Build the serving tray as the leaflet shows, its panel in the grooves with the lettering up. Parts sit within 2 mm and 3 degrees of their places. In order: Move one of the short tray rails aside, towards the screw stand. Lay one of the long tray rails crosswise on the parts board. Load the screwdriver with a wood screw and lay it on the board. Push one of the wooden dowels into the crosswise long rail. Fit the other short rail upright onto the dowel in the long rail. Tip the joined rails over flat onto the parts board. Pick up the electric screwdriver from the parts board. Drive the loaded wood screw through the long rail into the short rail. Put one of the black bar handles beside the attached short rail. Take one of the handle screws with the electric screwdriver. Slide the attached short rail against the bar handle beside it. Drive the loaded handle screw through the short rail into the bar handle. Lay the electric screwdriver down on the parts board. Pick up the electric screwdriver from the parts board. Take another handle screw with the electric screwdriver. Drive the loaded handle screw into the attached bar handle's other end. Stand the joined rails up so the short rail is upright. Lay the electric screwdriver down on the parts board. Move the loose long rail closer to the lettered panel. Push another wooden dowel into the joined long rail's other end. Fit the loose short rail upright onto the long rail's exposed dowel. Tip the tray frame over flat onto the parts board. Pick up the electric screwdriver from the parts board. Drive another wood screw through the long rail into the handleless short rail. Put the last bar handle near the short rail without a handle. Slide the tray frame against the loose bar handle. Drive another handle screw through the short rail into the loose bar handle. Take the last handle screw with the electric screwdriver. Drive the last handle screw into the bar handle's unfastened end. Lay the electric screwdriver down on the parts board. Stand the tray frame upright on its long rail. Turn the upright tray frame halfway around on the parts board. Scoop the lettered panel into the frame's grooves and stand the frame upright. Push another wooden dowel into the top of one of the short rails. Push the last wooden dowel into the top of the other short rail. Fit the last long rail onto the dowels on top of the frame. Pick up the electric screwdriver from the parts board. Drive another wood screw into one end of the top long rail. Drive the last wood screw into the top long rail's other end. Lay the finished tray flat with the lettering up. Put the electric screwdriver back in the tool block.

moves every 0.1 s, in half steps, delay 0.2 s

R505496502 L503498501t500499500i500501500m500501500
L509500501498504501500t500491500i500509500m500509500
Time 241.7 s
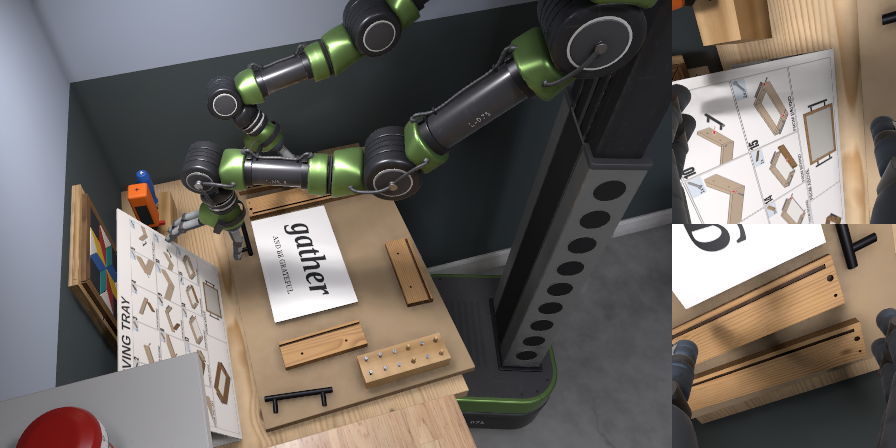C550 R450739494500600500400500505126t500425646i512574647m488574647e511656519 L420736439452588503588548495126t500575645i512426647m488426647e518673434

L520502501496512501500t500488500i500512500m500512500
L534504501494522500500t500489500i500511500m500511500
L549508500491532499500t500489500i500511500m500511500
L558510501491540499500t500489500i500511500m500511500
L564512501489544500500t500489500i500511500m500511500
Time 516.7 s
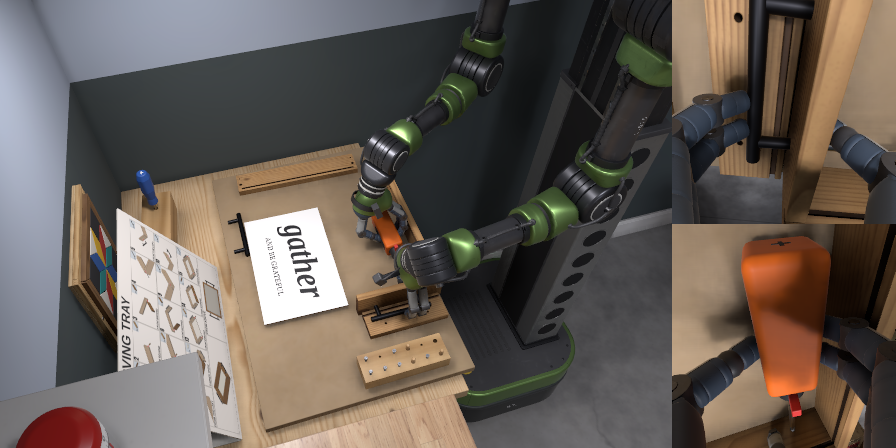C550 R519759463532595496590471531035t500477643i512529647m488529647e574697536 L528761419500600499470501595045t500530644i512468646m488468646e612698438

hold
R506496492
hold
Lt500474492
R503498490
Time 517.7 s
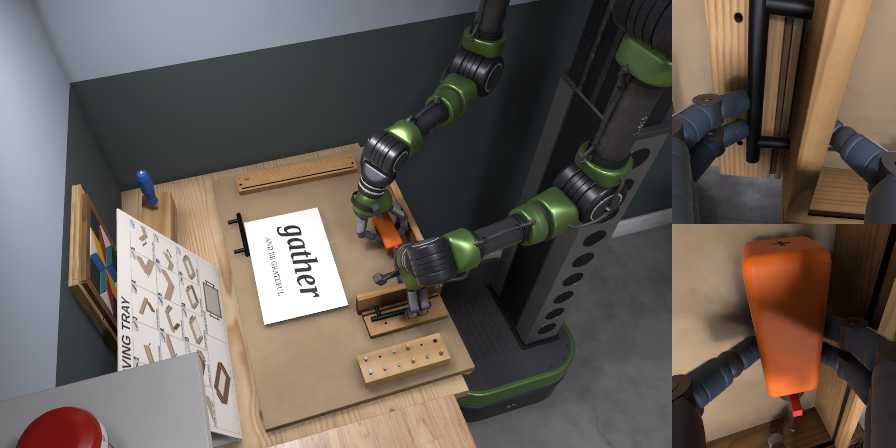C550 R519759463532595496590471531035t500477642i512529647m488529647e574697536 L528761419500600499470501595045t500530644i512468646m488468646e612698438

hold
Lm500527492
R503496490
Li500527492
hold
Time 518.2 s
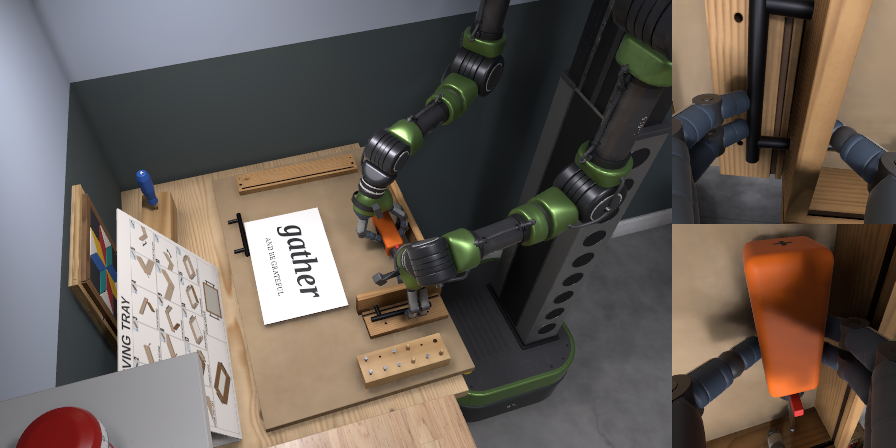C550 R519759463532595495590471531035t500478642i512530648m488530647e574698536 L528761419500600499470501595045t500529644i512468646m488467646e612698438

hold
hold
hold
R499496504
R495492517t500533483i500466487
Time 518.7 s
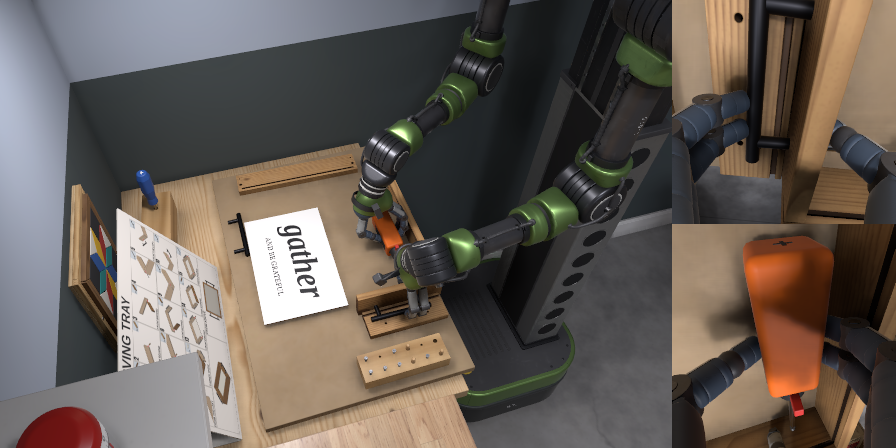C550 R519759463532595495590471531035t500478642i512530648m488530648e574697536 L528761419500600499470501595045t500529644i512468646m488467646e612698438

R494478524
R494458525
R496434518
R498420511
R499422504
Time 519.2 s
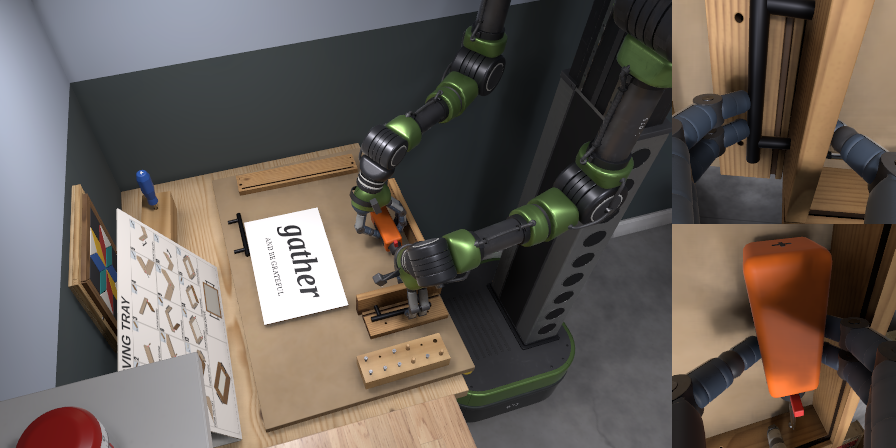C550 R518755465532594494590471532035t500478642i512529648m488530647e575698538 L528761418500600499470501595045t500530645i512469646m488468646e612698438

R501434502
R501458502
hold
R501490502
hold
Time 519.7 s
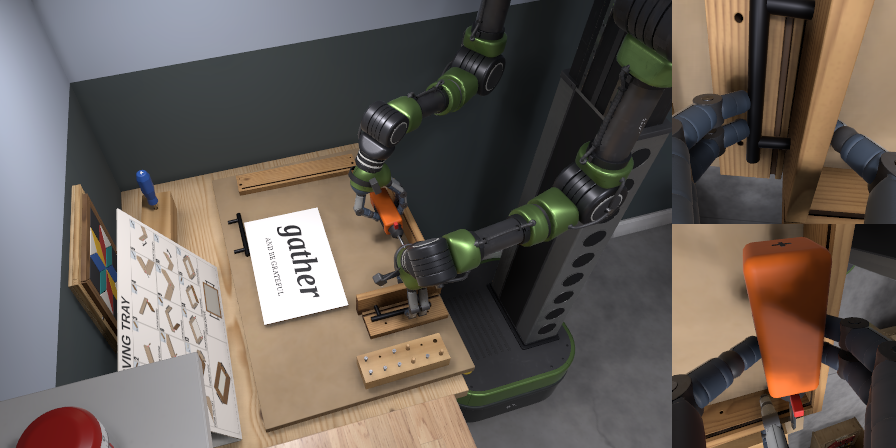C550 R518742466532594495590471532035t500478642i512529648m488530647e574698537 L528761419500600499470501595045t500530645i512468646m488468646e612698438

hold
hold
hold
hold
hold
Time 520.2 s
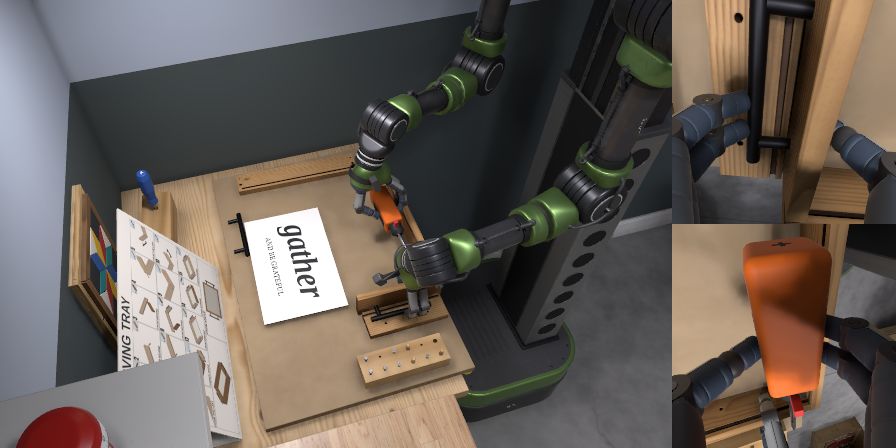C550 R518742466533594495590471532035t500478642i512529648m488530647e574698537 L528761419500600499470501595045t500530645i512468646m488468646e612698438

hold
hold
hold
hold
R492496496501506496500 Lm500526493
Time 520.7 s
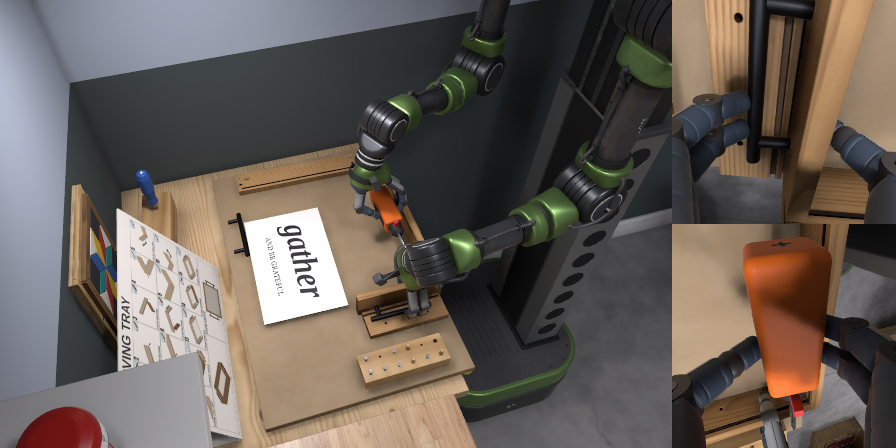C550 R518742466533594495590471532035t500478642i512529648m488530647e574698537 L528761419500600499470501595045t500530645i512468646m488468646e612698438

R482496492499514492500
R469494484499526485500
R460492478500532481500
R455490474501538478500
R448488472501544478500i500468488m500464486
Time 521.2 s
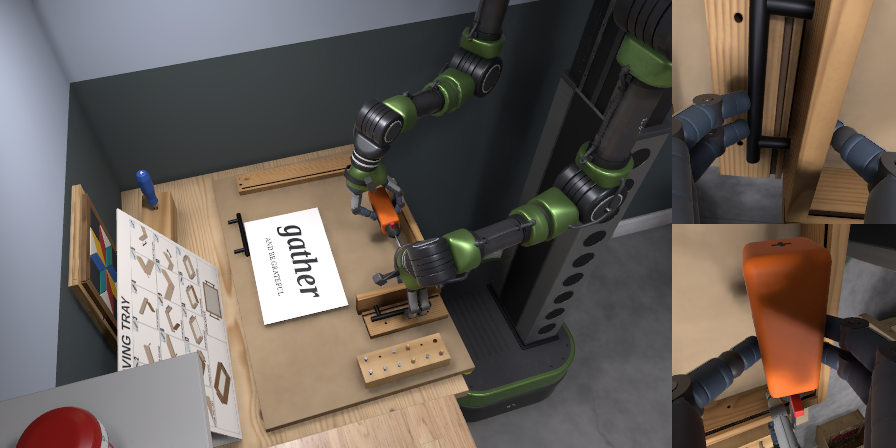C550 R515742464539592491591464522035t500478642i512529647m488531647e570697533 L528761419500600499470501595045t500530645i512469646m488468646e612698438

R442488470501548478500
R443488465500552477500t500533483i500469488m500464486 L504510505
R442490461500554477500 Lt500473491i500525493
R444490461502554476500 L505512507
R443490465503554478500
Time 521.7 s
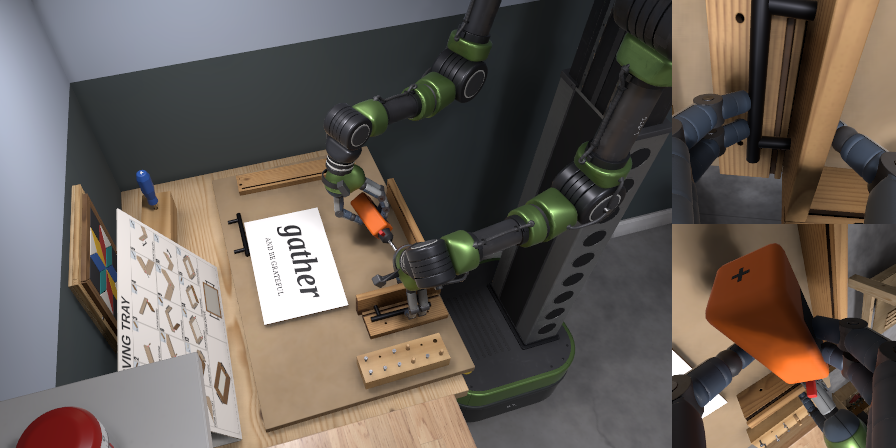C550 R506739459552583480585447501039t500474644i512527644m488534647e557693524 L528761418501600500469500595045t500530645i512469645m488468646e611698438

R448488468503552478500t500536482m500466488 Li500526493
R451486471500550477500 Lt500471489i500524494m500525494
R456486473498548475500i500467488m500467488 L504510505
R458484471497544473500
R459482468496542472500 Lt500472490i500525494
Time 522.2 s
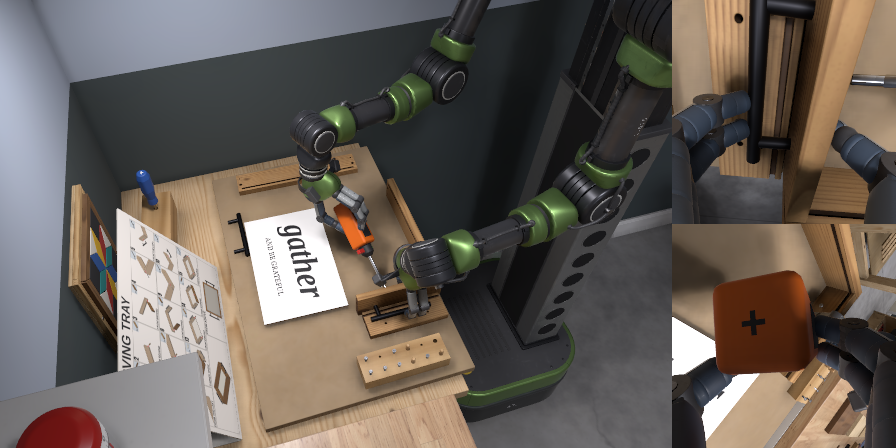C550 R496738452556575464572435475037t500475644i512528646m488530648e546687518 L528761419500600499470501595045t500530644i512468646m488468646e612698438

R458480466496542472500
R461480467498542471500
R463480467498542471500
R465478468497540469500i500466486m500471488
R469476466497538467500
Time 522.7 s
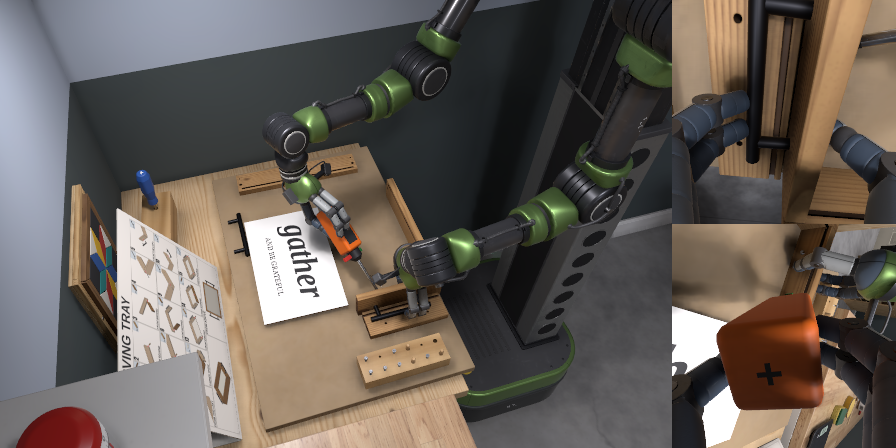C550 R487734445557563447547422458034t500476643i512528646m488527647e535681514 L528761419500600499470501595045t500529644i512468646m488467646e612698438

R473472465497538467500t500533484 Li500526493
R478470463496538465500 Lt500473490
R480466462496538465500t500531486i500464484
R484464461495536463500
R489466464497534461500
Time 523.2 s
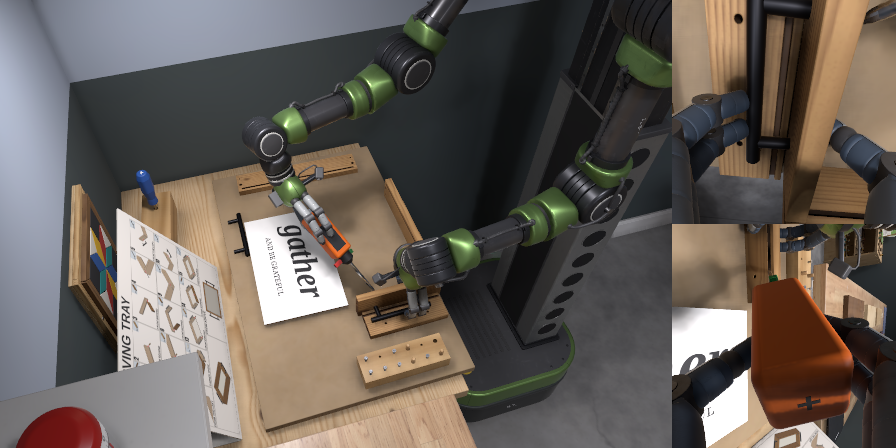C550 R481729438554551433516415449033t500478642i512529647m488527648e526673511 L528761419500600499469501595045t500529644i512468646m488467646e612698438

R494466464499532460500
R497464463501532461500m500474490
R505464460503530461500
R511462458503530461500
R516462456505528460500
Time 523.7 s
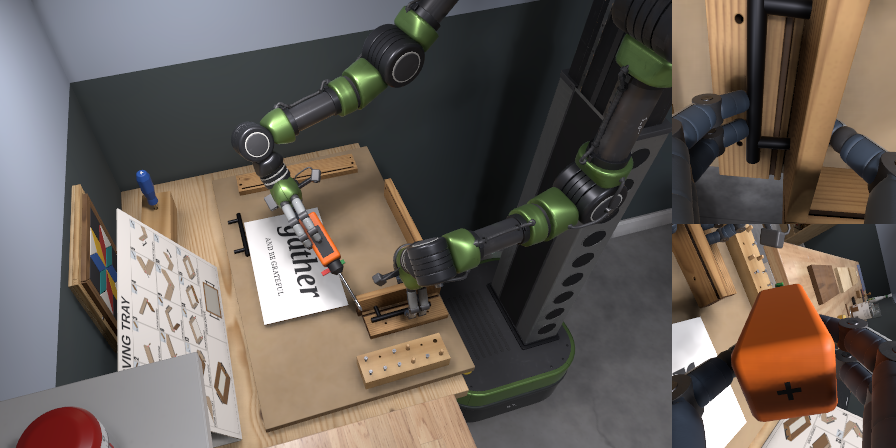C550 R479722428547535419477416451033t500476643i512527646m488526646e521667508 L528761419500600499469501595045t500529644i512468646m488467646e612698438

R519464457505528460500
R524466455505528460500
R530470453505528460500
R534472452506528462500
R536474451506528462500
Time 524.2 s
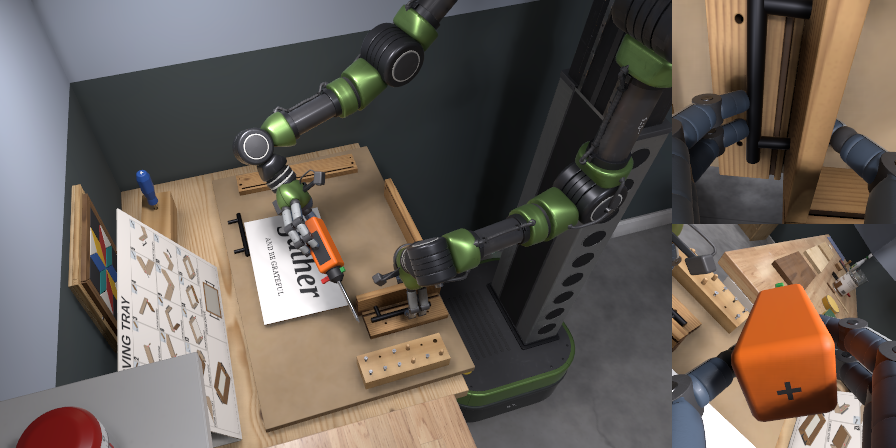C550 R482715418538526411445429456033t500476643i512527646m488526646e522667506 L528761419500600499469501595045t500529644i512468646m488467646e612698438

R538478450503530461500
R539480450503530461500
R541484449503530461500i500464483m500475491
R543486447504530463500
R543492447502532463500
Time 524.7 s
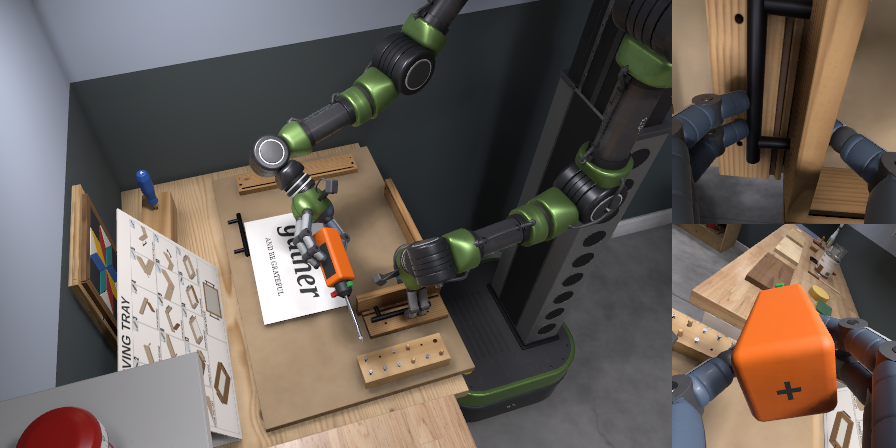C550 R489711408526522406422447466033t500476643i512527646m488526646e530673505 L528761419500600499469501595045t500529644i512468646m488467646e612698438

R543494447500532464500
R543496447499532462500
R543498447501532461500
R542498445501532461500
R543502447500532464500
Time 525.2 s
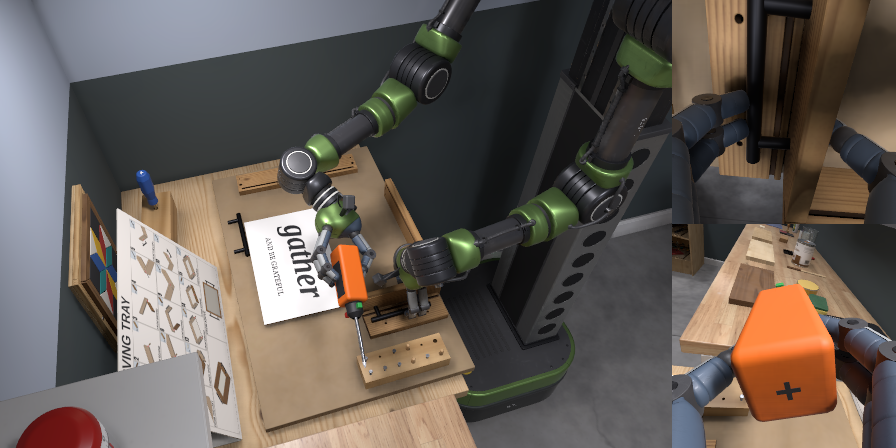C550 R497709396510519402406471485033t500476643i512527646m488526646e539679505 L528761419500600499469501595045t500529644i512468646m488467646e612698438

R540506452501530468500
R534514458501526472500
R522526473500518481500
R512534487
R506530498
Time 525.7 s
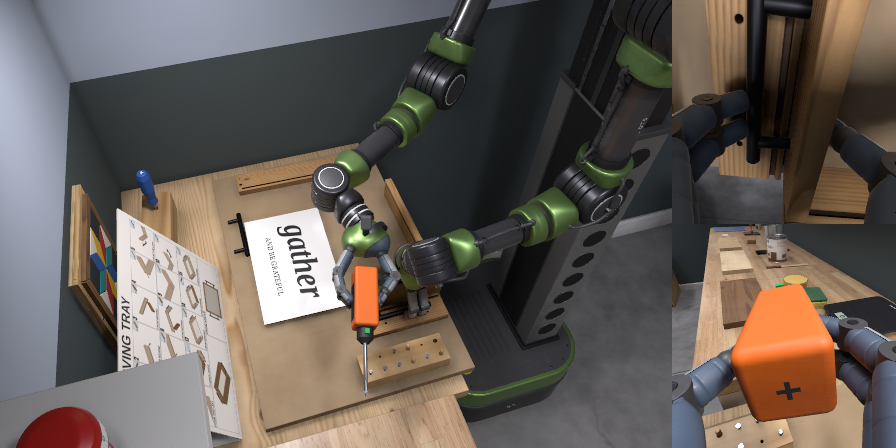C550 R505712385493520402400496507033t500476643i512527646m488526646e547682505 L528761419500600499469501595045t500529644i512468646m488467646e612698438

Rt500532486i500464482
hold
hold
R501498502500498500500
hold
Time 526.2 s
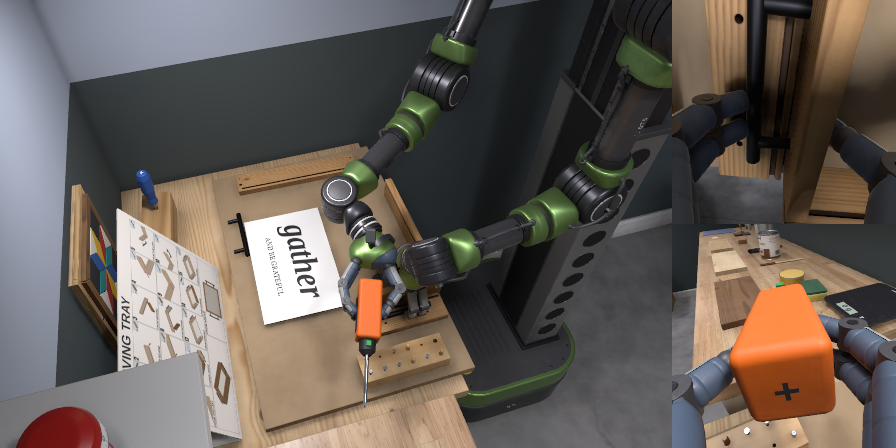C550 R505716384491520402400497508033t500476643i512527646m488525646e547682504 L528761419500600499469501595045t500529644i512468646m488467646e612698438

hold
hold
Rt500533485i500464482m500476492
hold
hold
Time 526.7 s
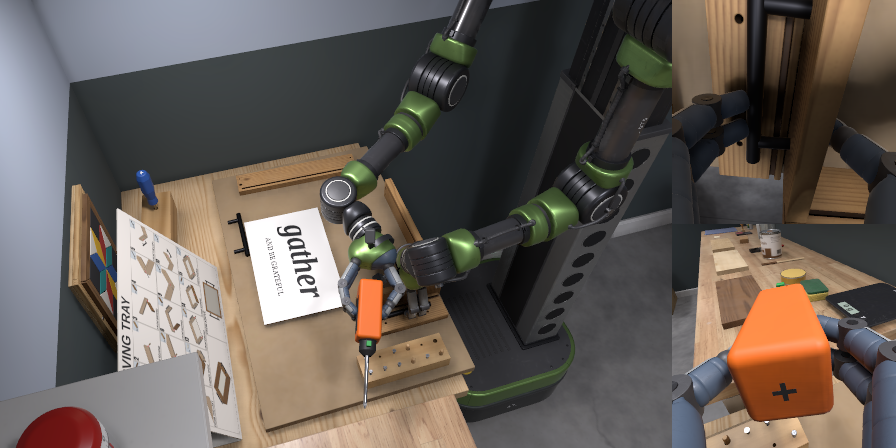C550 R505716384492520402400497507033t500476643i512527646m488525646e546682504 L528761419500600499469501595045t500529644i512468646m488467646e612698438

Lt500473491
hold
hold
hold
hold
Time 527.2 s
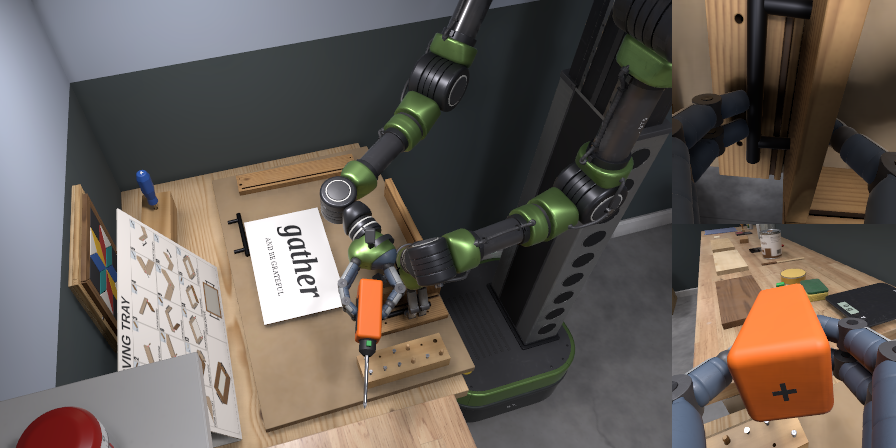C550 R505716384492520402400497507033t500476643i512527646m488525646e546682504 L528761419500600499469501595045t500529644i512468646m488467646e612698438

hold
hold
Ri500464481m500477493
hold
hold
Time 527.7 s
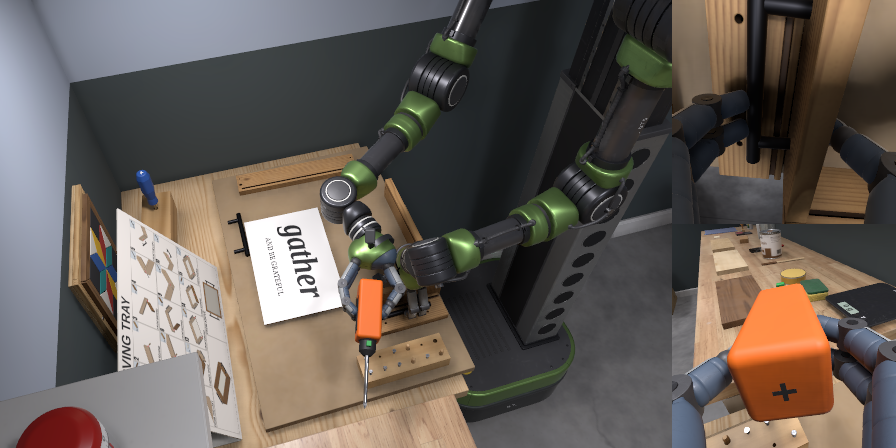C550 R505716384492520402400497507033t500476643i512527646m488525646e546682504 L528761419500600499470501595045t500529644i512468646m488467646e612698438

Lm500526493
hold
hold
hold
hold
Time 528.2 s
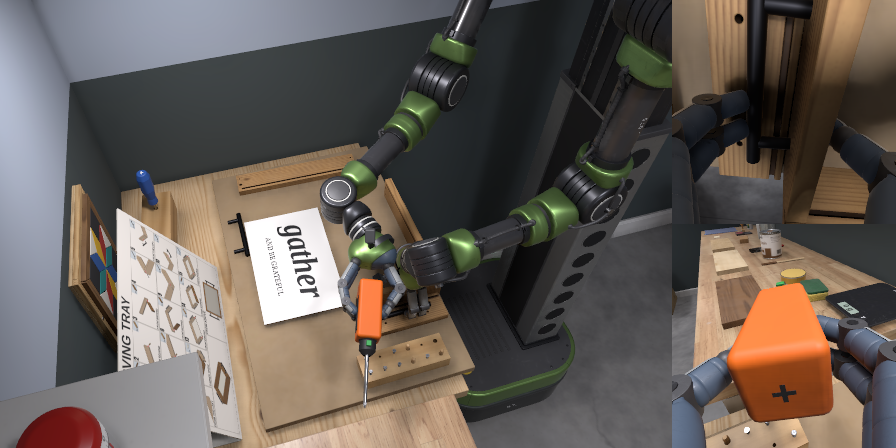C550 R505716384492520402400497507033t500475643i512527646m488525646e546682504 L528761419500600499470501595045t500529644i512468646m488468646e612698438

hold
hold
hold
hold
hold
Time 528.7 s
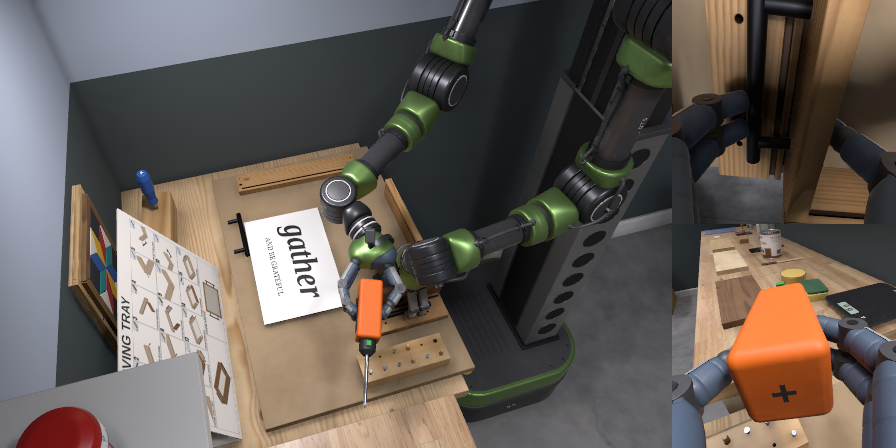C550 R505716384492520402400497507033t500475643i512527646m488525646e546682504 L528761419500600499470501595045t500529644i512468646m488468646e612698438

hold
hold
hold
hold
hold
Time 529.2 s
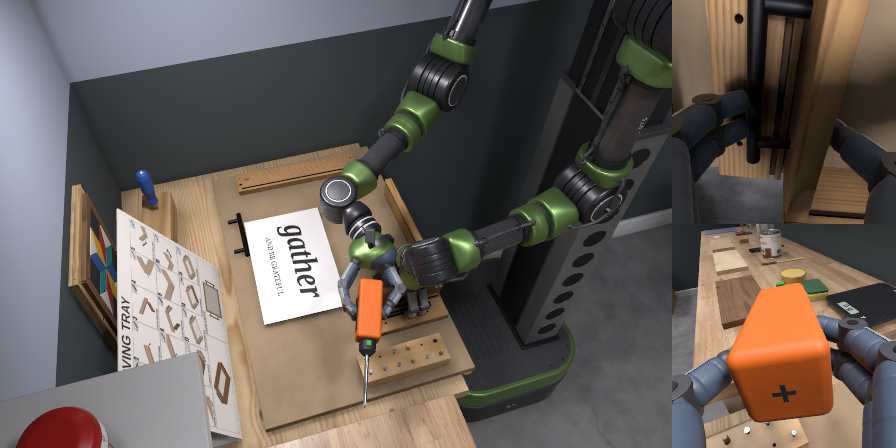C550 R505716384492520402400497507033t500475643i512527646m488525646e546682504 L528761419500600499470501595045t500529644i512468646m488468646e612698438

hold
hold
Rt500533486m500478493
hold
hold
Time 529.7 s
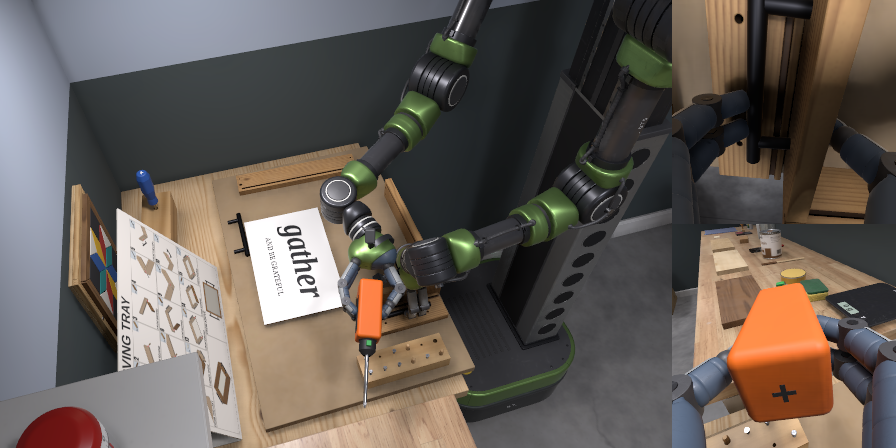C550 R505716384492520402400497507033t500475644i512527646m488525646e546682504 L528761419500600499470501595045t500529644i512468646m488468646e612698438

hold
hold
hold
hold
hold
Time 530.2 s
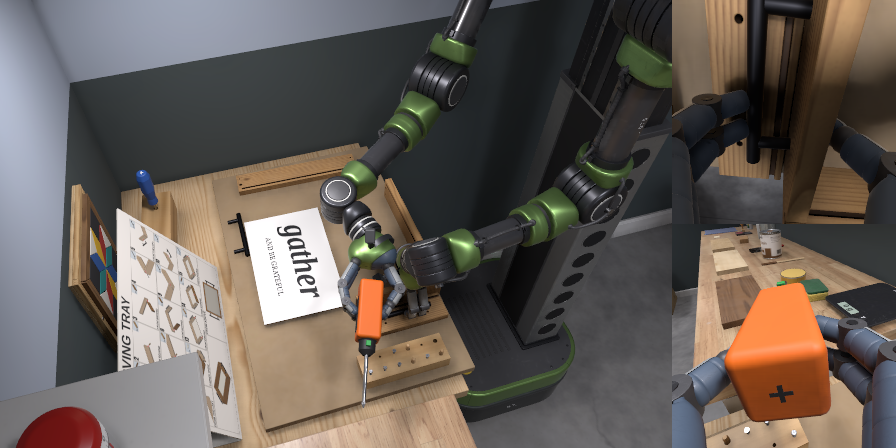C550 R505716384492520402400497507034t500475644i512526645m488525646e546682504 L528761419500600499470501595045t500529644i512468646m488468646e612698438

hold
Li500526492
hold
hold
Lt500473491i500526493
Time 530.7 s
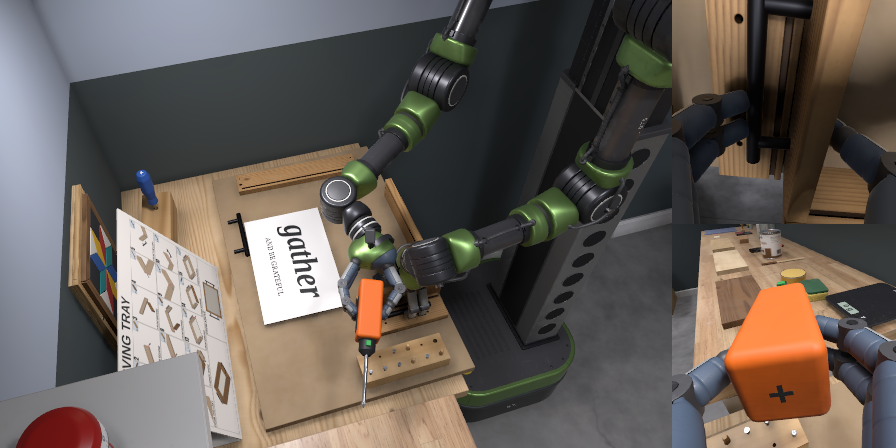C550 R505716384492520402400497507034t500475644i512526645m488525646e546682504 L528761419500600499470501595045t500529644i512468646m488468646e612698438

hold
hold
hold
hold
hold
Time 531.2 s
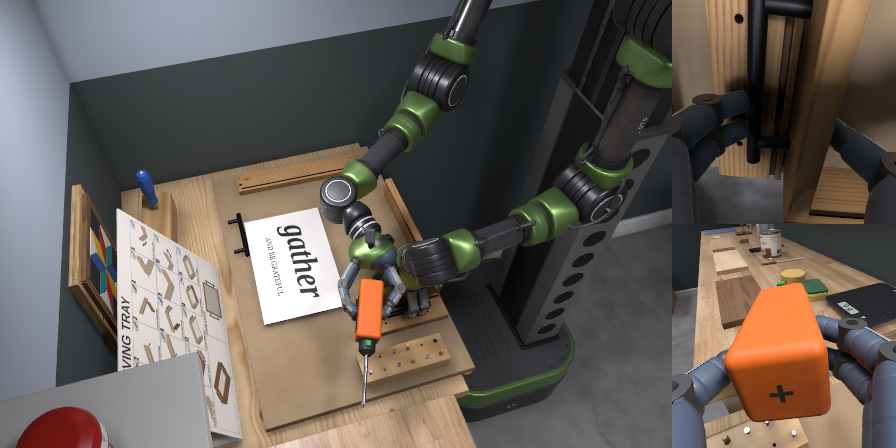C550 R505716384492520402400497507034t500475644i512526645m488525646e546682504 L528761419500600499470501595045t500530644i512468646m488468646e612698438

hold
R496496514500496506500
R491498529502492516500
R483498547501488527500
R480498558502484535500
